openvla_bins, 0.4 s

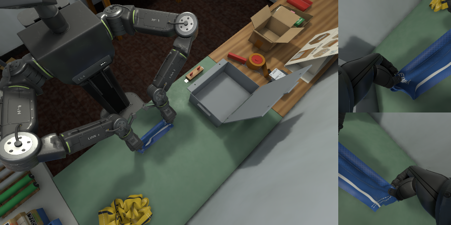R -153 154 811, -8 27 96, 67 73 -15, 1, tips 15 32 104, 17 45 105, 3 45 105, -11 41 102, -23 41 92. L -14 39 858, -7 27 96, -67 -73 15, 0, tips 15 -31 104, 17 -44 106, 3 -43 104, -11 -39 103, -23 -40 92. Base. Camera 951, -1 -35 -94

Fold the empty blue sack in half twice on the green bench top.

128 131 136 124 131 127 0 128 128 128 128 128 128 128 128 128 128 128 128 128 128 128 128 131 135 124 131 127 0 128 128 128 128 128 128 128 128 128 128 128 128 128 128 128 128 128 128
